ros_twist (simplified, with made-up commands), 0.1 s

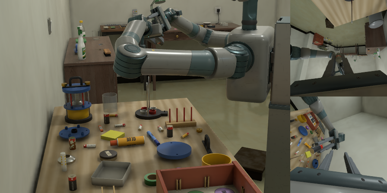R 521 -33 437, 0 100 -3, 45 2 89, 46. L 471 -1 360, 0 -91 -42, 98 8 -19, 25. Base. Camera -218 1816 688, 37 -88 -30, -92 -38 -3

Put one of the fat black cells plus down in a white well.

right_twist: {linear: {x: -0.002, y: 0.005, z: 0.002}, angular: {x: 0.00, y: -0.02, z: -0.03}}
right_gripper: {position: 0.043}
left_twist: {linear: {x: 0.088, y: 0.086, z: 0.149}, angular: {x: -0.81, y: 0.46, z: 0.10}}
left_gripper: {position: 0.015}
cmd_vel: {linear: {x: 0.000, y: 0.000}, angular: {z: 0.00}}
